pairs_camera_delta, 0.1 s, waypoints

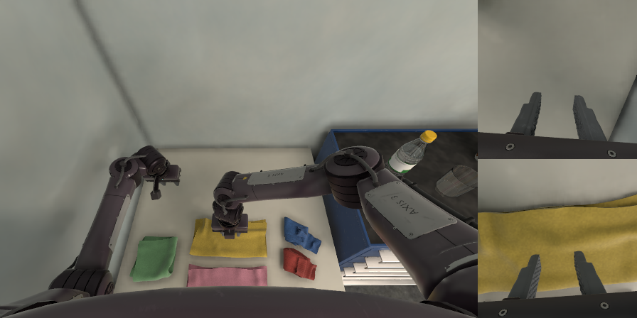R -28 258 781, 0 58 81, 100 2 -1, 40. L -255 87 833, 0 40 92, -100 -1 0, 39. Base. Head 0 54. Camera 1641, 0 -58 -82

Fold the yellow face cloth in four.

R: position x=-6 y=+3 z=+0 rotation rx=+0.1 ry=-0.8 rz=+0.4 | L: position x=-3 y=-4 z=+1 rotation rx=+0.4 ry=+0.0 rz=-0.1 | base forward=+0 left=+0 turn_left=+0.0 | head pan=+0.4 tilt=-0.1
